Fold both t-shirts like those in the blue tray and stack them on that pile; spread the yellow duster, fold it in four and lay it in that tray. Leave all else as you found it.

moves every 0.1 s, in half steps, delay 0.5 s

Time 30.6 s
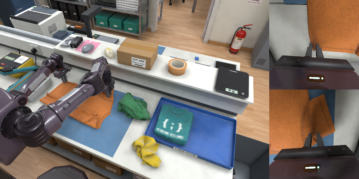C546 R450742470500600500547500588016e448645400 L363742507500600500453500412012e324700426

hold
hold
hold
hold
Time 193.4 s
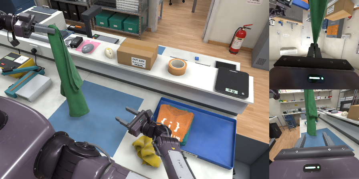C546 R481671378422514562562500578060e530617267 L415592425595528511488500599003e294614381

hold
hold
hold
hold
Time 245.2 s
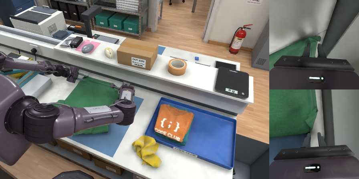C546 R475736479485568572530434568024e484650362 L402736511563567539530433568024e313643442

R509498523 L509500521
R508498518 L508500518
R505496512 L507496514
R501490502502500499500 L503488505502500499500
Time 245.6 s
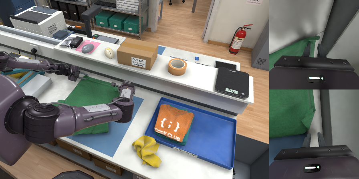C546 R477736482485568572530434568024e482650366 L404735514563568538530433568024e317643442

R499480496 L499478498e503486505
R498468491505500497500 L494468492504500499500
R495460488505500497503 L493462488505500497503
R492466483 L492466482
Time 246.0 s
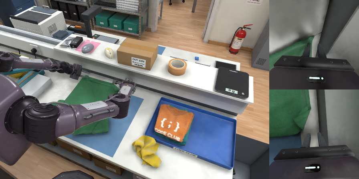C546 R479736488485568572530434568024e478650371 L406736519563568538530433568024e323645442

R488472476502500500505 L490470475502500500505
R483476461500502500500 L483476461501498502500
R477474446499502498504 L477478446500498502505
R472480433497502497500 L469480436499498504500
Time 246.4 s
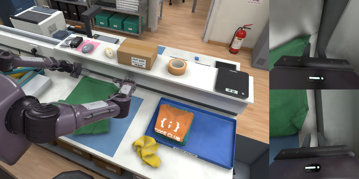C546 R479732488486566573529432567024e480649370 L406732520563566540529432567024e322642443

R468480430496502499500 L467480429499498504500
R468478430496502499500 L469478428497496503500
R468476432496504499504e522478456 L470476430497496505504
R470470432494504499500 L470470432497498505500
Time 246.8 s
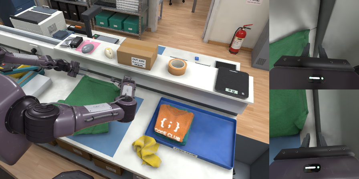C546 R477726483487566574529431566029e486646362 L404726515563566541529431566029e312636444

R470462432494502500500 L470462432497498505500
R469454428492502500500 L468454430494496507500
R468446426490504499500 L468444426494496509500
R466438423488504499500 L464438423492498508500
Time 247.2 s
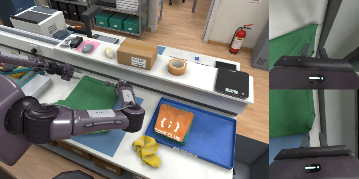C546 R471721468490568573529432568033e493643349 L397721500560568542529432568033e299630442

R466436423486502498503 L464436423492498508503
R468432426485502500500 L468434426491496510500
R467436427487504501500 L468436430491496510500e477466484
R471440435487504501500e505470487 L471440437491496510500
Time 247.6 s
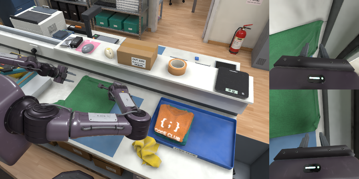C546 R464713453492572569531436570037e498637338 L390713485556572541530436570037e288624438

R476444442487502501500 L474444442491496510500
R479452453489502501500 L479452453492498508500
R485464463492502500500 L484464465495498505500
R493480480 L490480481497498503500
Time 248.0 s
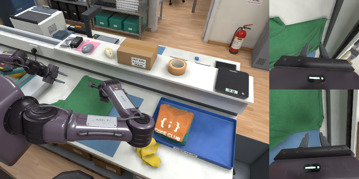C546 R457699436494578563532442575039e500630329 L383700468550577538533442574037e277618432

R496494493 L496494493
R498498500498500500500
hold
R500498500
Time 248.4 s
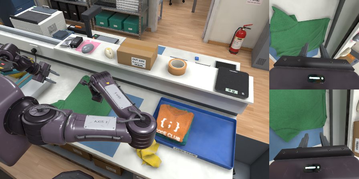C546 R451687423495582557534448578040e501624326 L377688456544583535535448578040e274612428

hold
hold
L499498498
R496498499 L499498498
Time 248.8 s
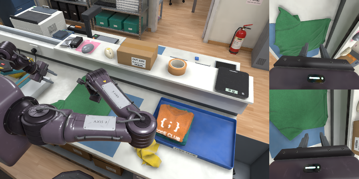C546 R450685421496584555534450579040e501623326 L376685453543584534535450579040e273611428

hold
hold
hold
L499498498 B500496500
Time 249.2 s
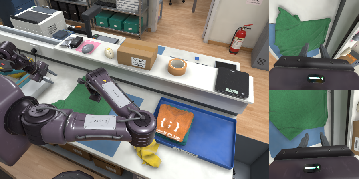C546 R450685421496584555534450579040e501623326 L376685453543584534535450579040e273611428

B500486499
B501472499
B501459499
B501452498
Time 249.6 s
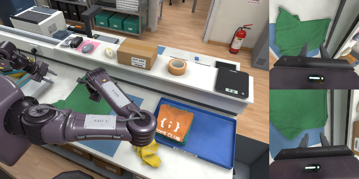C546 R450685421496584554534450579040e501623327 L376685453543584534535450579040e273611428

B501452498
B502458498
R489496501500500500500 B501468499
R484496504 L484502504499500498500 B501483500
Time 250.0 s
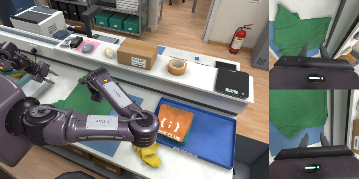C546 R452685420496584554534450580040e507623324 L378685453543583534534450579040e279611426

hold
L487500503
hold
hold
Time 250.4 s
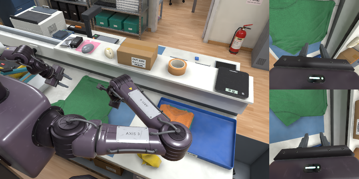C546 R477685410496584555535450579040e525623316 L403685443543584534536450579040e298611419

hold
hold
hold
hold
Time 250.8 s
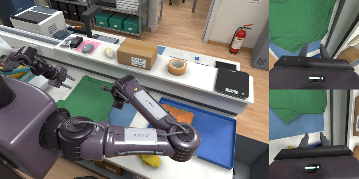C546 R479685410496584554535450579040e529623315 L405685442543584534535450579040e301611416

hold
hold
R495504505500506502503 L499504487499506504500
R492512514499512504504 L500510477500512508500
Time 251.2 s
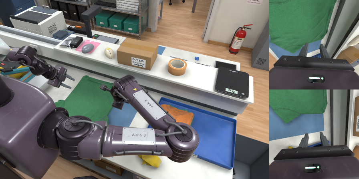C546 R479685409496584555536450579040e529623314 L406685442543584534535450579040e302611417

R488518522499518504500 L502514469499516512500
R485520525499520504507 L500516467498518514500
R484522529499524506500 L501518463498522514500
R484524531498526508504 L502520459500524516500
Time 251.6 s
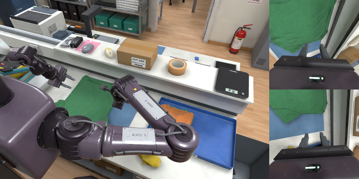C546 R479685410496584554535450579040e529623314 L405685442543584534535450579040e302611417

R481526532500526508500 L503522457499524518500
R481528534500528508500 L503522455500526516500
R482530539500530508500 L505522456502528517500
R481530541500530508504 L506524460502528517500
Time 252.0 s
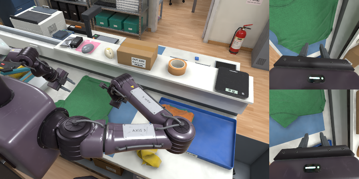C546 R477689414500584554546452575046e529626324 L406688437540587528548454575040e305610420

R482530539502530509500 L509524463502526517500
R484528539501530511500 L509524465504526517500e561490526
R484528539503528511500 L512522470507526514500e559490521
R486526540503526511500 L512520476507524512500
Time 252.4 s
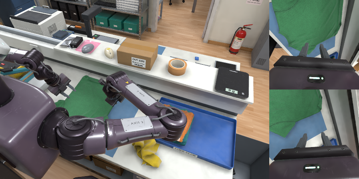C546 R473695422506585553564456564050e525630337 L406693428533592521566462564040e313609425

R486526538505524512500 L514520479508522510500
R488524538508524510500e476514529 L519520484508524508500
R490526541508526510500 L522520485510524509500
R489526545507526512500 L524522486510524509500
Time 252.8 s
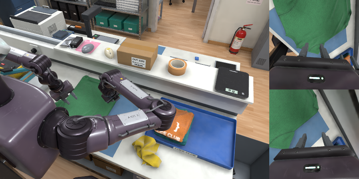C546 R469702431511585551579462547054e519636349 L408699420525595517583470548040e325608431

R489528545509528513500 L528522487510524509500
R490528547512528511500 L530522487510526509500
R491528549514528512500 L533522486512526509500
R491528549514530512500 L533524484512526509500
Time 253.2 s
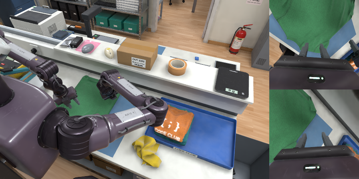C546 R467708440514585551590468529054e514640356 L412703416520596518592475530040e337608434

R491528549514530512500 L535522484512524509500
R491528549512528511500 L534522488511524507500
R494526548512526509500 L534522488510524509500
R492524546512526509500e458510526 L534520490510522509500
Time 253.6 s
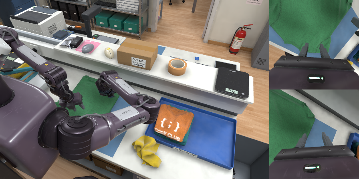C546 R464715451518583553597475507054e507645362 L418709414517596522597480510040e352609435

R493522542512526509500 L532518488511520507500
R496520538513524507500 L530516489509520506500
R495518534511520507500 L527514490507518506500
R496514530511516507500 L525512492507516506500
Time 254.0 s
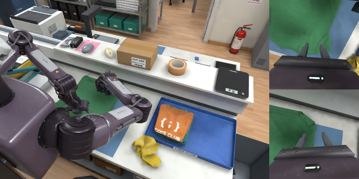C546 R463722463523580556597484483054e499651367 L426714411515595527599487490040e367612434

R495512526509514506500 L520512493505512505500
R497510520507512504500 L514508493505508503500
L507504496504506501500
hold
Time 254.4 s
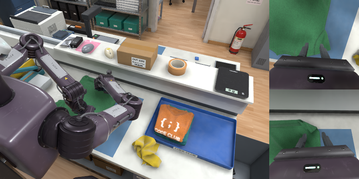C546 R462727473529577557593493463054e490653372 L433719409514594532596495473040e379614430

hold
hold
hold
hold
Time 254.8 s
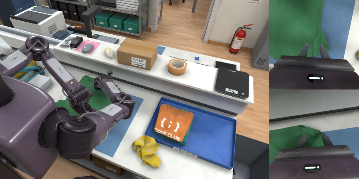C546 R461730479531575558589499454054e482655374 L438721408513593534594499465040e386616427

L500498500
hold
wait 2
R498504500500502500497
R498512500500506500492
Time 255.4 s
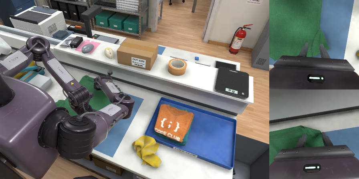C546 R461731479532574559588500452054e482655374 L438722408514593535593500463040e386616427

R498518500500506502500
R498518501500506502496
R498516501500504500500
R500514502
R500512502500502500500
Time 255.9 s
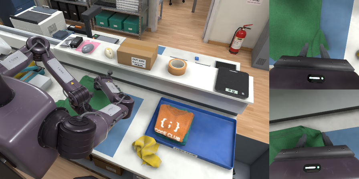C546 R461731479533574559588500452054e482655375 L438721408514593535593500463040e386616427

R502510500
R500508500
R500508500
R502506500
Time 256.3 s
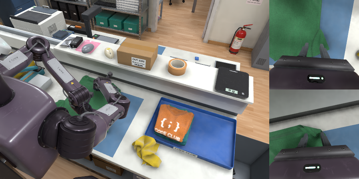C546 R461735480535575557585500448045e477657376 L438721408514593535593500463040e386616427

R502502500
hold
R499498498
hold
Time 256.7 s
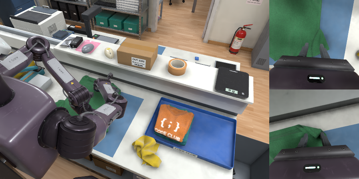C546 R461738481535575557585500447045e474657376 L438721408514593535593500463040e386616427

hold
R499498498500500500490
hold
hold
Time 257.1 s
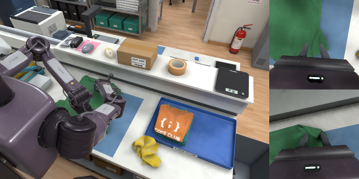C546 R462739482535575556585500447045e473658377 L438721408514593535593500463040e386616427

hold
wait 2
R499496496500500500490
R499496496500500500490
hold
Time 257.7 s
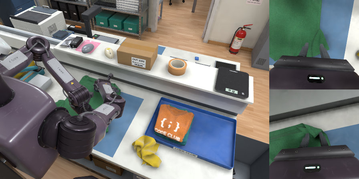C546 R461740482535575556585500447035e472658377 L438721408514593535593500463040e386616427

hold
R500498498502500500490
R500498498502500500490
R499498496500500500503
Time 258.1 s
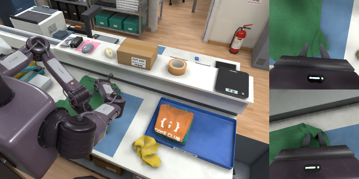C546 R461740482535575556585500447025e473658377 L438721408514593535593500463040e386616427

hold
R499498498500500500493
R500498498500500500491
hold
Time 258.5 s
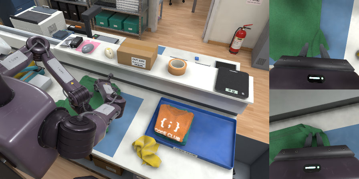C546 R461739482535575557585500447015e473658377 L438721408514593535593500463040e386616427

hold
R499498496500500498504
hold
R499496498500500500495
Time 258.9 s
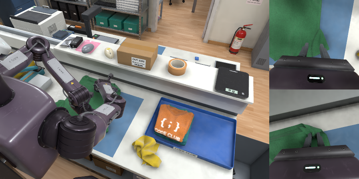C546 R461740482535575557585501447018e473658377 L438721408514593535593500463040e386616427

R499496498500500500495
R499498498500500500495
hold
hold
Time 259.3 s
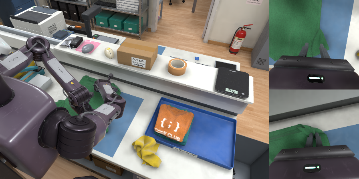C546 R462740482535574557585500447009e473658377 L438721408514593535593500463040e386616427

hold
hold
hold
hold
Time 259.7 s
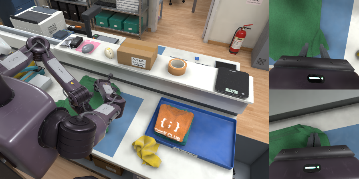C546 R461740482535575557585500447003e473658377 L438721408514593535593500463040e386616427

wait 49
R499496496
Re501500504 Le496502501
R500496498e505506505 Le495504503
Re508514502 L499496498e493508502
Re512520501 Le491510504
Re514524502 Le491512504
Re514528502 L500498498e489516503
Re512528501 Le489516503
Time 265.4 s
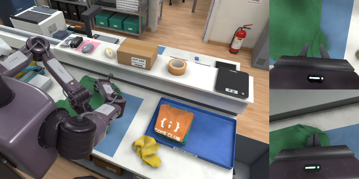C546 R461739482535574557585500447003e473658377 L438722408514593535593500463040e386616427

Re510528501 Le489516501
Re508528502 Le489514501
Re506526501 L499500498e491514502
R499498498e504520501 Le491512502
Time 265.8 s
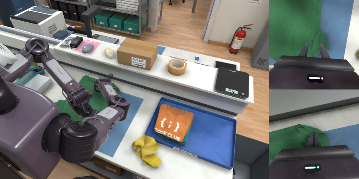C546 R461739482535575557585500447003e477662377 L438721408514593535593500463040e385618428

R499500498e500514502 L499500498e493510502
Re497510503
hold
hold
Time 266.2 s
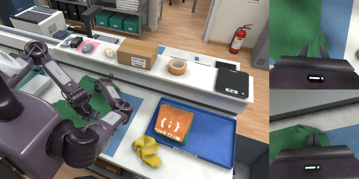C546 R462739482535575557585500447003e481669376 L438721408514593535593500463040e383621428

hold
hold
R499498498
R500490498
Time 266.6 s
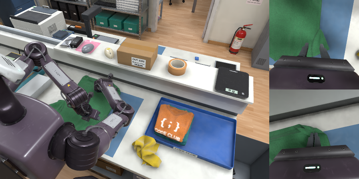C546 R461739482535575557585500447003e482672376 L438721408514593535593500463040e382623428

R502482499
R506478500
R508476502
R513476507502498499500
R517478513505498497500
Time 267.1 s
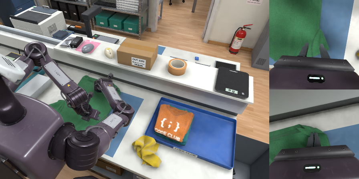C546 R461739482535575557585500447003e482673376 L438721408514593535593500463040e382623428

R522482518505500497500
R528488522
R528496522502500499500
R526504519
